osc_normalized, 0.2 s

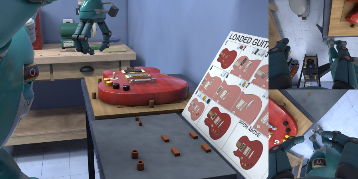R 373 -173 1054, 1 -1 -100, -62 -78 0, 44, tips 0 -31 129, 12 30 131, -12 30 131. L 340 417 1026, 1 0 -100, 0 -100 0, 126, tips 0 75 145, 12 -74 147, -12 -74 147. Base. Camera 366 -1059 1209, 13 95 -29, 99 -13 0

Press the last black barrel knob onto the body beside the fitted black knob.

[-0.023, -0.026, -0.027, 0.000, 0.000, 0.000, 0.30, 0.000, 0.000, 0.000, 0.000, 0.000, 0.000, 0.000, 0.000, 0.000, 0.000, 0.000, 0.000, 0.000, 0.000, 0.000, -1.00, 0.000, 0.000, 0.000, 0.000, 0.000, 0.000, 0.000, 0.000, 0.000, 0.000, 0.000, 0.000]
